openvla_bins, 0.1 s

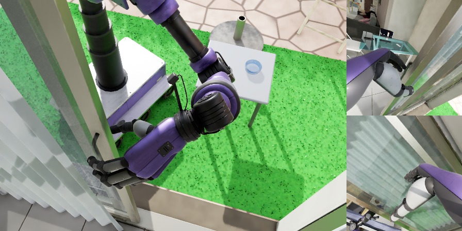R -782 -392 1010, 79 59 -19, -61 69 -40, 168, tips 26 -18 216, 37 182 218, 7 183 219, -22 184 213, -49 181 180. L -198 90 952, -78 -1 62, 39 -79 47, 90, tips 27 -25 218, 36 -140 219, 7 -142 219, -22 -140 213, -48 -143 191. Camera 1930, 1 -51 -86

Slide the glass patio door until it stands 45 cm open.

128 128 128 128 128 128 255 128 128 128 128 128 128 128 128 128 128 128 128 128 128 128 122 126 129 128 128 128 125 128 127 128 128 129 128 128 129 128 128 129 128 128 129 128
